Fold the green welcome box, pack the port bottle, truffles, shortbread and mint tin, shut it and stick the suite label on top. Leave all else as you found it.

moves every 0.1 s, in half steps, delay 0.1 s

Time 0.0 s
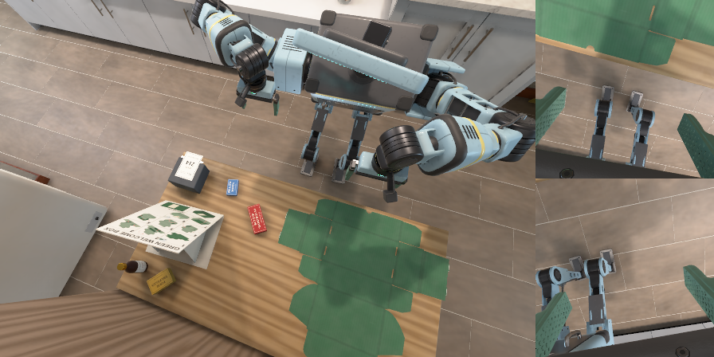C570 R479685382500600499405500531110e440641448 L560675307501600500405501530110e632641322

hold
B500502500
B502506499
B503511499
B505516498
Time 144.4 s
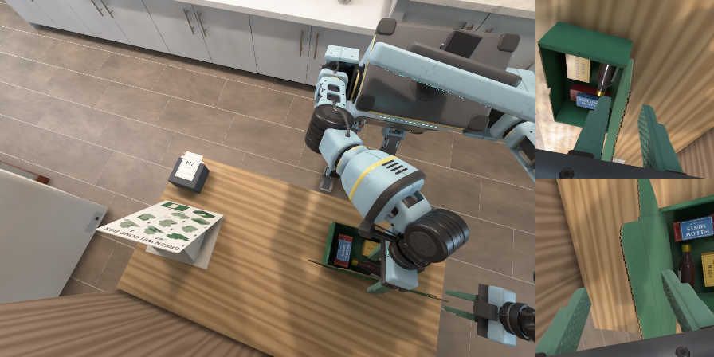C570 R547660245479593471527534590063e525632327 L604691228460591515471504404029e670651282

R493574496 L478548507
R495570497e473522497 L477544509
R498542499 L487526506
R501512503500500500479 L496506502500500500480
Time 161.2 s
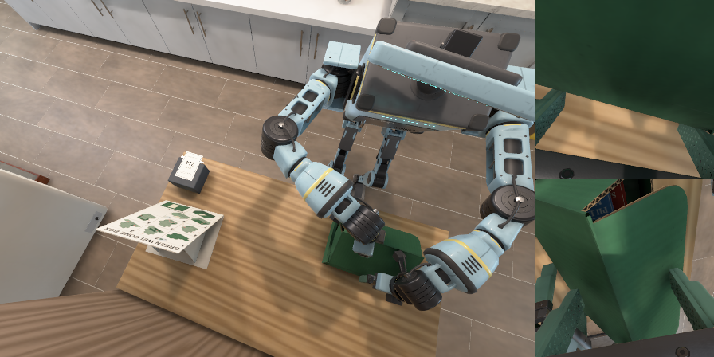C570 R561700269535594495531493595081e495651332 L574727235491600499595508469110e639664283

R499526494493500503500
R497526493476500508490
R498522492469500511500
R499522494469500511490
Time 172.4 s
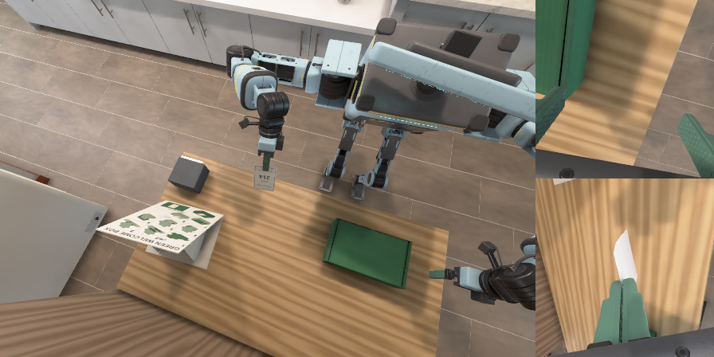C570 R485687324483585449512553584000e461668416 L618703239491600499595509469110e684647285

R596486432499508512500e508486323
R596490432497508512500e531474331
R600492432494508513500e547462344 Le500500500
R602494434493506514500e563438362
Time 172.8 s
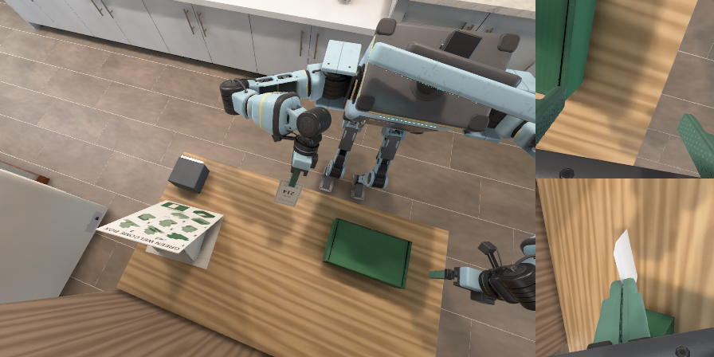C570 R506685309472583451512554583000e462665378 L618703239491600500595509469110e684647285

R602498434491506513500e575414384
R601500435488506511500e586406404
R602504438482504509500e602408416
R603510439477502509500e604436420
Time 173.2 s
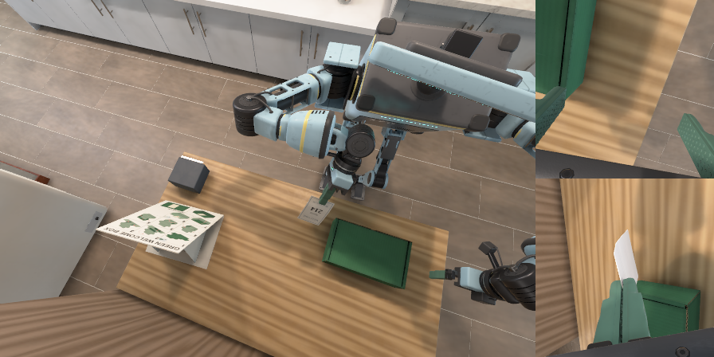C570 R528684294461575448511560579000e478648351 L618703239491600499595509469110e684647285

R605514440472500506500e604474420
R607524444468498501500e604492427
R602534448460492495500e595496443
R591540450455488489500e574516453
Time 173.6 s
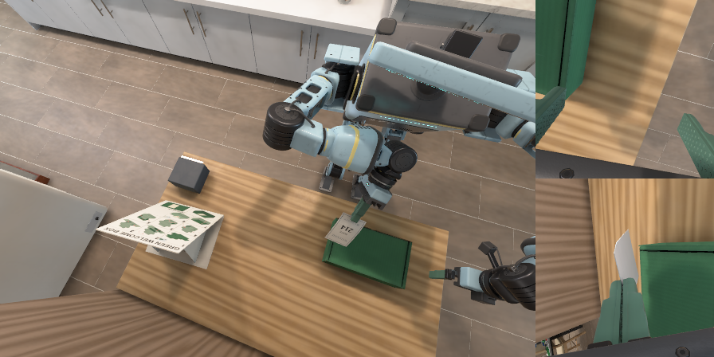C570 R550687280456561434508576565000e501639333 L618703239491600500595509469110e684647285

R562546455458486484500
R531548461467484481500
R510532478480488487500
hold
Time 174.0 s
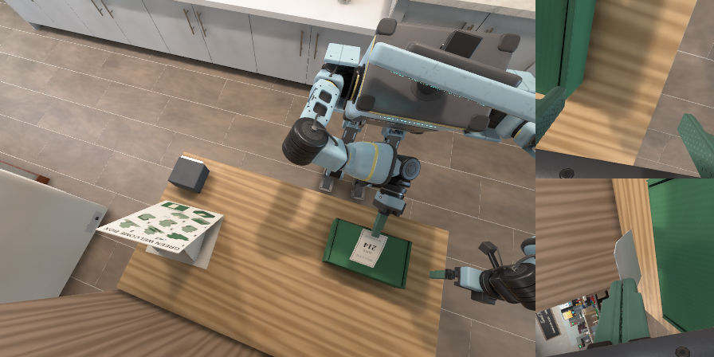C570 R564695271465543417510590542000e511645325 L618703239491600499595509469110e685647285

hold
hold
R500520500501500498500
R500536500
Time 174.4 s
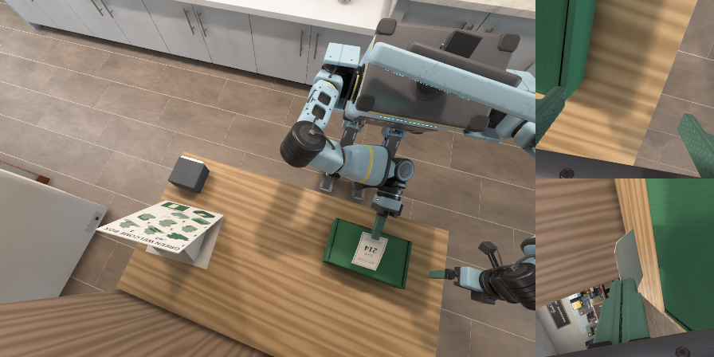C570 R564697269470539413512592537000e510647325 L618703239491600499595509469110e685647285

R500540500
R499538502
R503538509497500501500e514516490
R506534516e521504490
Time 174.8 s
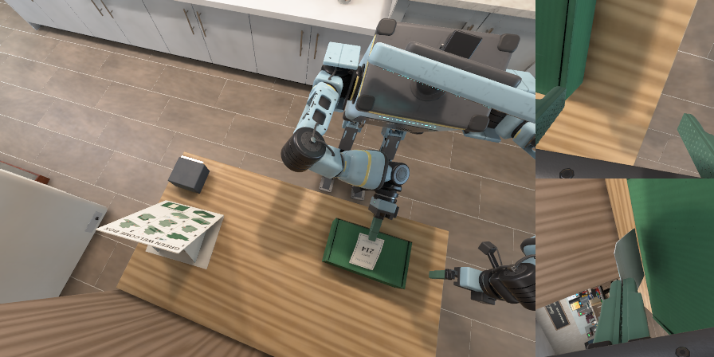C570 R564705269470539413513592537000e511652323 L618703239491600500595509469110e684647285

R508532517496500502500e531498489
R504534515496500502500e524506489
R504536512497500501500e521516490
R503532509497500501500e526512491
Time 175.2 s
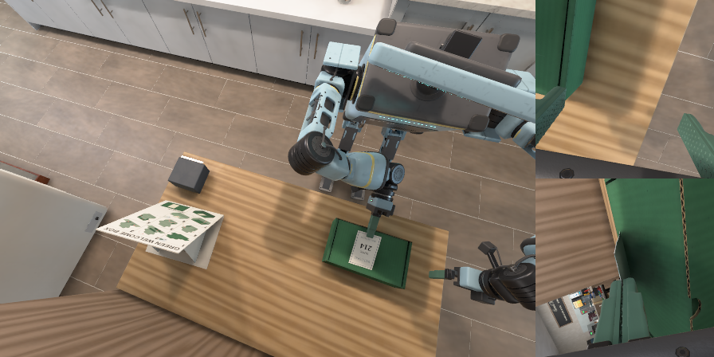C570 R566713272469536412512593534000e517653321 L618703239491600500595509469110e684647285

R501522506e521504494
R502506501497500501512e507502497
R499502502500500500500e500500500
Re502494501
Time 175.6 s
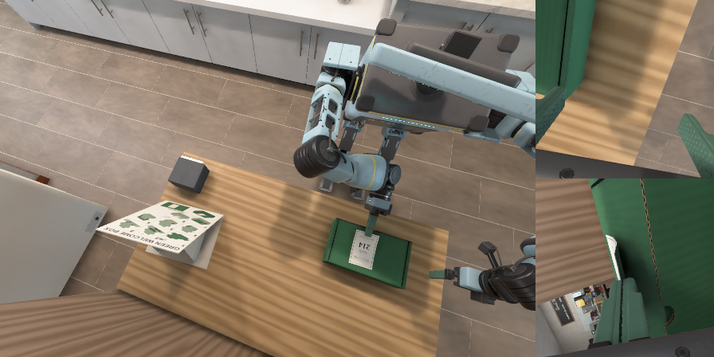C570 R566718274469534411511594532002e520655319 L618704239491600500595509469110e684647285

hold
hold
hold
R511492538507500497500e518472502
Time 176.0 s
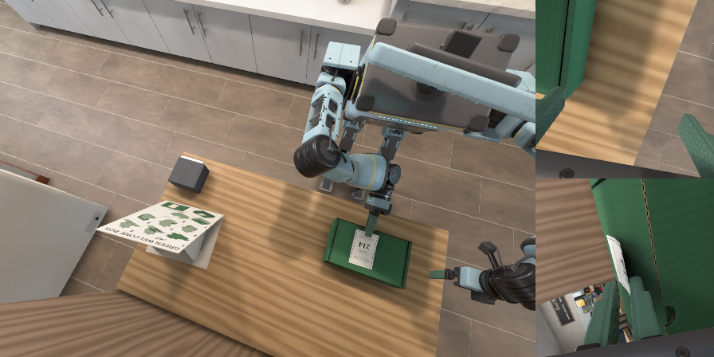C570 R566718274469534411511594533012e520654320 L618703239491600499595509469110e685647285

R518484574515500496500e527448506
R500482572529500493500e491436521
R471488555544500488500e436442539 L496500502500506500483
R440488547550500486500 L476500508497534498500
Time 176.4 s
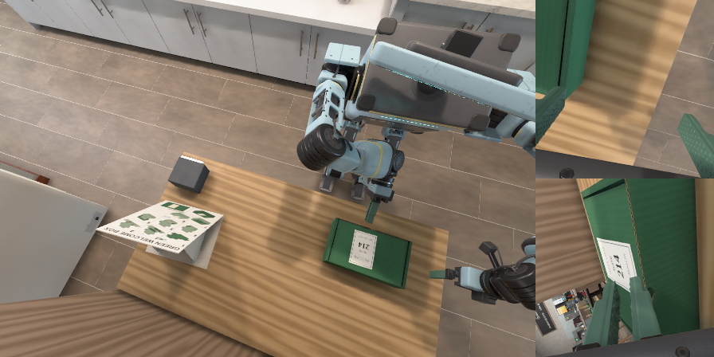C570 R567715286472550418515587547012e522645322 L618703239491600500594509468110e685647285

R418484544550498486513 L453498517495564497472
R405480545546498485500 L423496528494576494500
R399480543543500486519e366486618 L401496537496576495484e421494488
R395482543539500488500e377516620 L387500543495570497500e409494492
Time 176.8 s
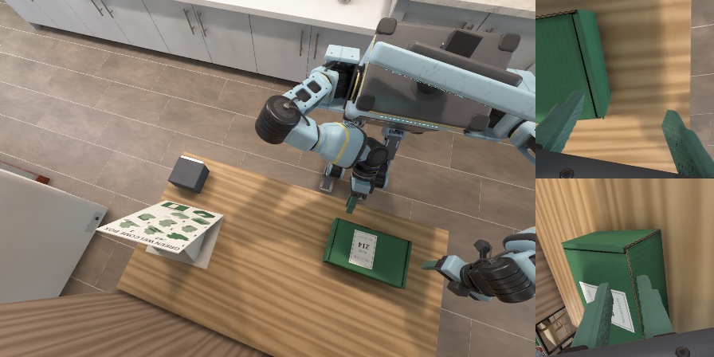C570 R549711297480578441524562574032e495637339 L606703244494600500570505429070e677647283

R393482544537500488512e390538621 L387502543495566497486e407500496
R396482548534498489500e407552618 L386506542495564497500e401508501
R400482553533498491500e428552611 L388514541495564497500e400512505
R403484563534500492500e448546603 L395526538495570497500
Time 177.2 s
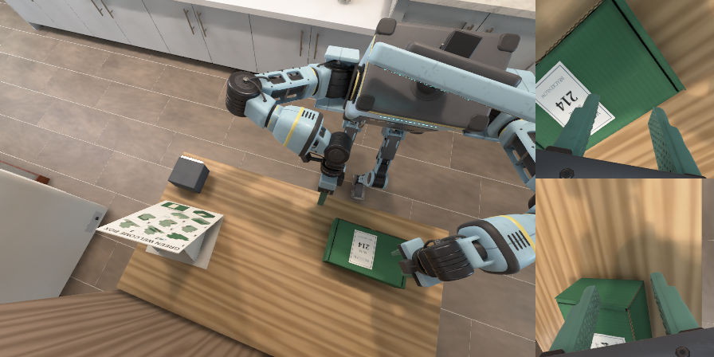C570 R529708306488591461527541587050e471644366 L584703252496600500532501405049e656647283

R410484570537500491500e463550588 L407538534495574497500
R431486572541498489500e477534567 L436560524495568497500
R452490564543498490500e489514538 L466574511497554498497
R477492538528498494500 L489562502498530499500
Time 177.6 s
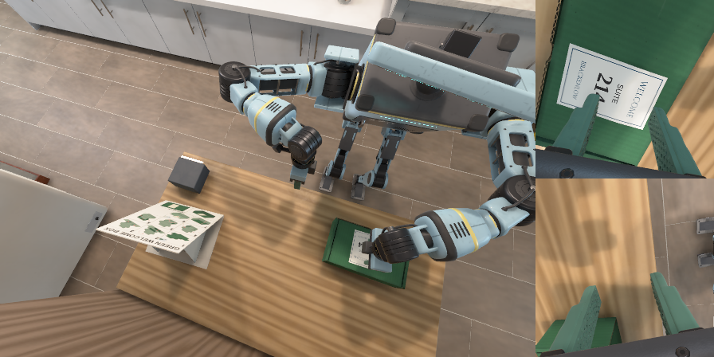C570 R511704321497599487529513595050e462654386 L564712259499600498480498402049e637653285

R494496513511500498500 L498538499
L500524500
L501522503
L502514501
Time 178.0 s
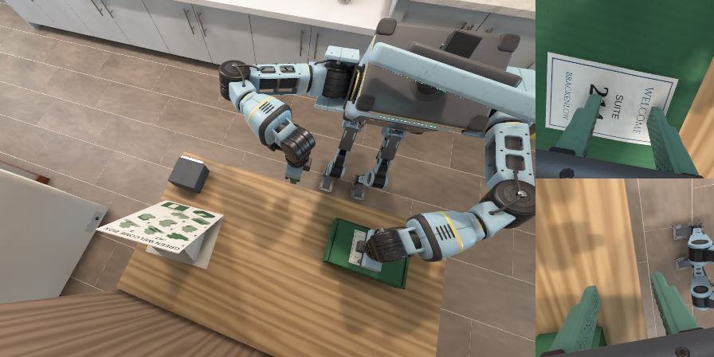C570 R508703326501600500528500596050e462655388 L563722259499600497467497406046e635659285

L502512501
L502496501
L503482507
L505478518
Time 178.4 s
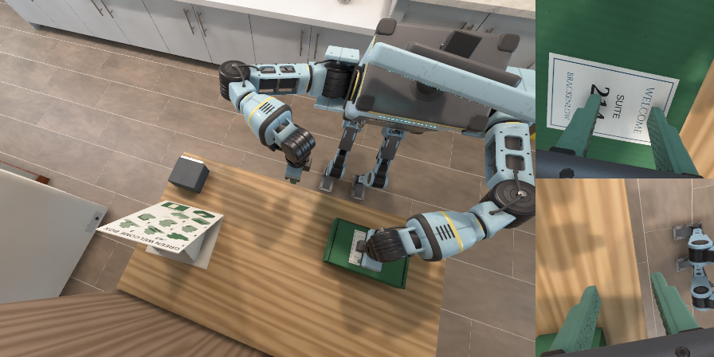C570 R508703326501600500528500596050e462654388 L563721260500600497467497406046e636659285

R500500500 L509488530
L512506529
L509518523
L504524512
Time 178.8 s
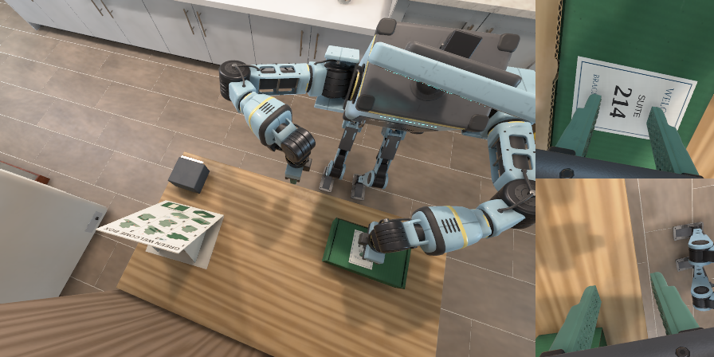C570 R508703326500600500528500596050e462654388 L565720265499600497467497406046e639656284

L501520503
L500512500
hold
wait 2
L506472499
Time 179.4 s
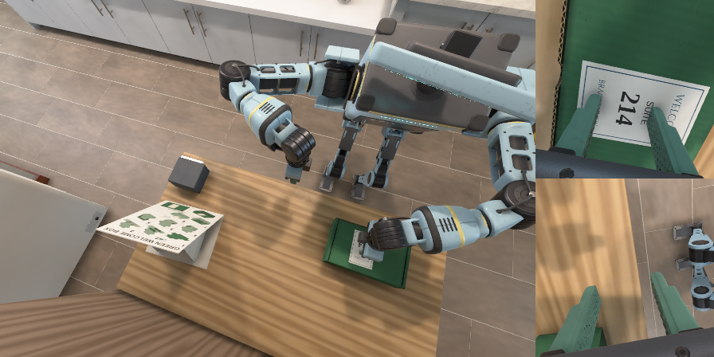C570 R508703326500600500528500596050e462654388 L565722266499600497467497406046e640658284

L517436499
L544426498e552454498
L572448500e575460495
L589466497
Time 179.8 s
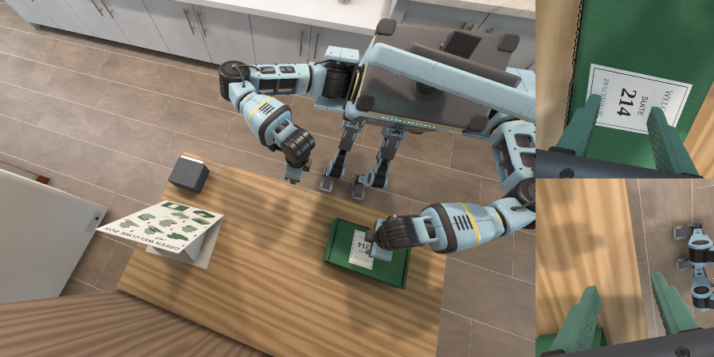C570 R508704326501600500528500596050e462654388 L568714266499600497467497406046e645652283

L594478496
L596480497
L595480498
L593480497
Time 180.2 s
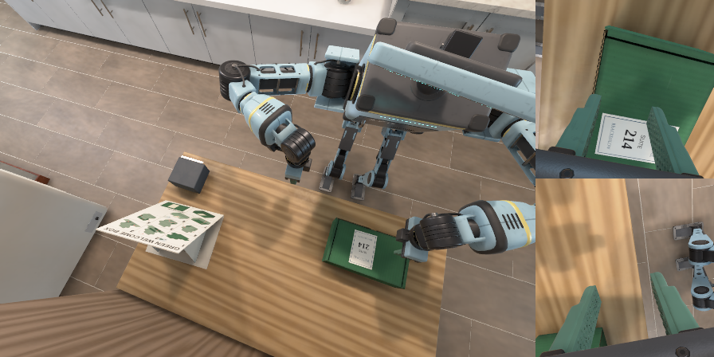C570 R508703326501600500528500596050e462654388 L587707266499600497467497406046e666647282

L593480497e589492518
L595480498e587490524
L595480498e585494528
L596480497
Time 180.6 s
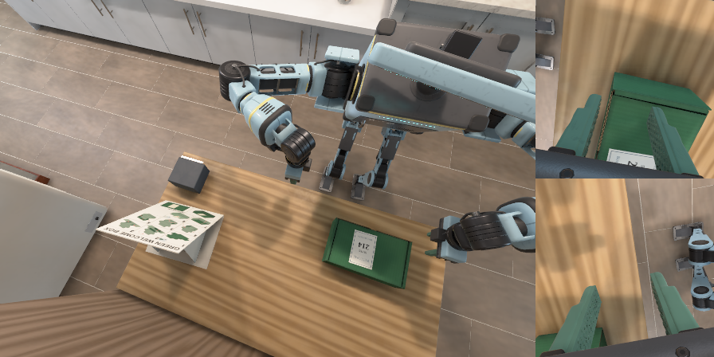C570 R508704326501600500528500596050e462655388 L611702265499600497467497406046e685646286

L589482497
L553490499
L517496499
hold
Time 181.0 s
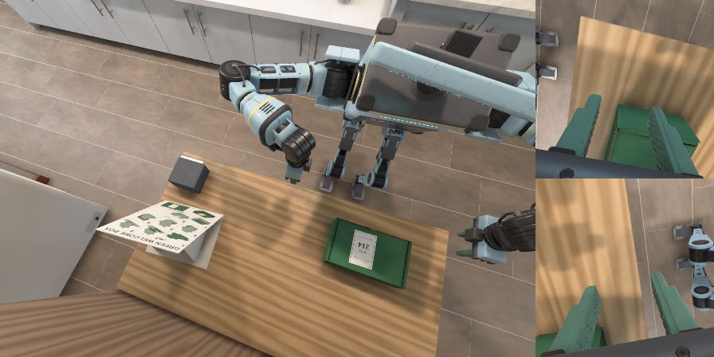C570 R508703326500600500528500596050e462654388 L628698265499600497467497406046e701647292

hold
hold
hold
hold
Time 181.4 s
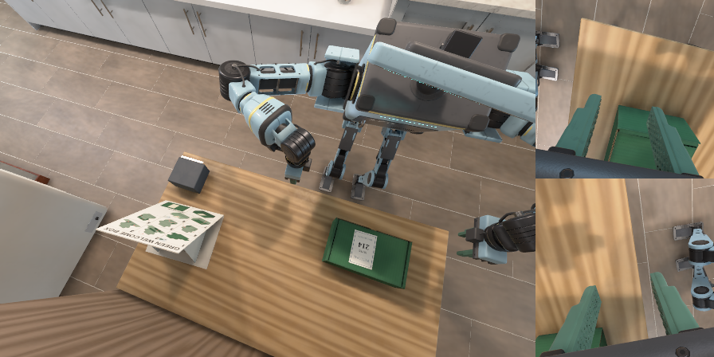C570 R508703326500600500528500596050e462654388 L628698264499600497467497406046e701647292

hold
hold
hold
hold
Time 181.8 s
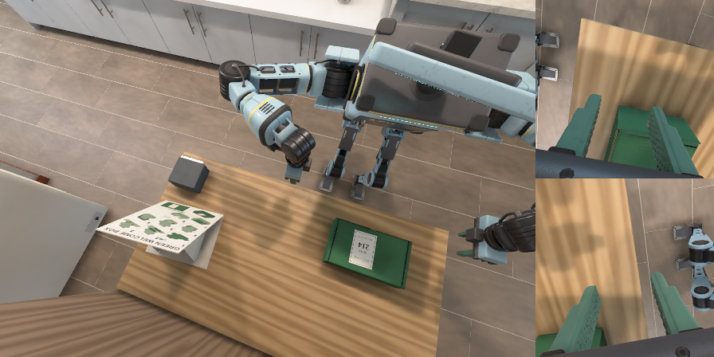C570 R508703326500600500528500596050e462654388 L628698264499600497467497406046e701647292

hold
hold
hold
hold
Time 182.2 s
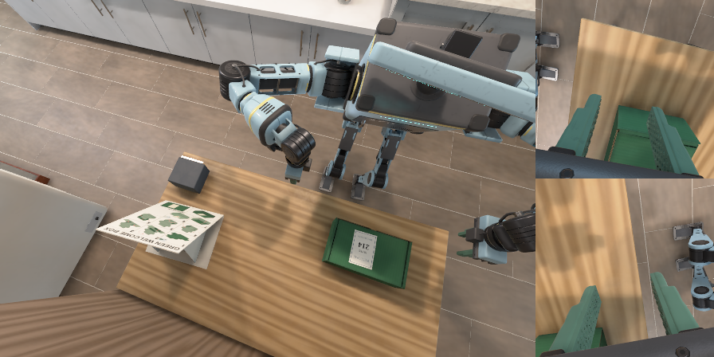C570 R508703326500600500528500596050e462654388 L628698264499600497467497406046e701647292

done
